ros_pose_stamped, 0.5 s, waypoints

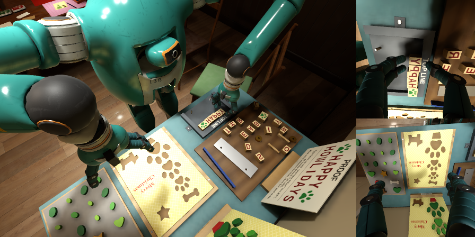R 372 -289 265, 0 0 -100, 0 100 0, 126, tips 0 -75 146, 12 74 147, -12 74 147. L 340 155 54, -1 -1 -100, 100 2 -1, 40, tips 0 30 146, 12 -28 147, -12 -28 147. Base. Camera 561 -256 664, -43 32 -85, 63 78 -3
right_pose: {position: {x: 0.3716, y: -0.2892, z: 0.2648}, orientation: {x: 0.001, y: 1.000, z: 0.001, w: 0.000}}
right_gripper: {position: 0.1261}
right_thumb: {thumb_x: 0.0000, thumb_y: -0.0749, thumb_z: 0.1456}
right_index: {index_x: 0.0115, index_y: 0.0736, index_z: 0.1467}
right_middle: {middle_x: -0.0115, middle_y: 0.0736, middle_z: 0.1467}
left_pose: {position: {x: 0.3401, y: 0.1548, z: 0.0541}, orientation: {x: -0.701, y: -0.713, z: 0.005, w: 0.001}}
left_gripper: {position: 0.0403}
left_thumb: {thumb_x: 0.0000, thumb_y: 0.0296, thumb_z: 0.1457}
left_index: {index_x: 0.0115, index_y: -0.0278, index_z: 0.1466}
left_middle: {middle_x: -0.0115, middle_y: -0.0277, middle_z: 0.1468}
base: {forward: 0.0000, left: 0.0000, turn_left: 0.000}

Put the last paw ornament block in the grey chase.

right_pose: {position: {x: 0.3715, y: -0.2893, z: 0.2648}, orientation: {x: 0.001, y: 1.000, z: 0.001, w: 0.000}}
left_pose: {position: {x: 0.4003, y: 0.2086, z: 0.0777}, orientation: {x: -0.677, y: -0.736, z: 0.005, w: 0.001}}
left_gripper: {position: 0.0408}
left_thumb: {thumb_x: 0.0000, thumb_y: 0.0300, thumb_z: 0.1453}
left_index: {index_x: 0.0115, index_y: -0.0288, index_z: 0.1466}
left_middle: {middle_x: -0.0115, middle_y: -0.0288, middle_z: 0.1468}
base: {forward: -0.0001, left: 0.0000, turn_left: 0.000}
